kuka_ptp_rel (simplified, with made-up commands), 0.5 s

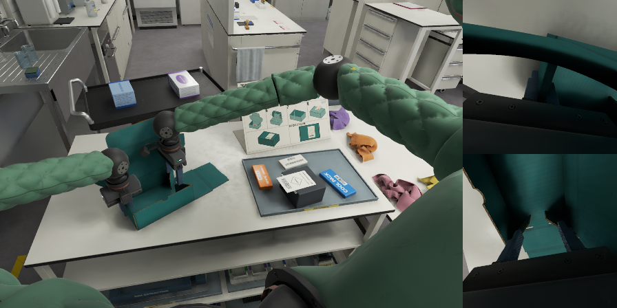R joints 86 12 -107 83 87 -71 -34, 798 119 86, 1 0 -100, 96 27 1, 66. L joints 84 50 -111 100 80 -65 69, 749 295 28, 0 0 -100, 27 -96 0, 9. Torso joints 817. Base. Camera 43 235 774, 72 -31 -62, -39 -92 2

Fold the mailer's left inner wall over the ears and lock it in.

R: PTP_REL {A1 -0.06, A2 -0.08, A3 0.02, A4 -0.25, A5 0.09, A6 -0.03, A7 -0.19}
R: GRIP(67.2)
L: PTP_REL {A1 -0.33, A2 -0.21, A3 0.03, A4 -0.43, A5 -0.04, A6 0.19, A7 -0.16}
L: GRIP(6.9)
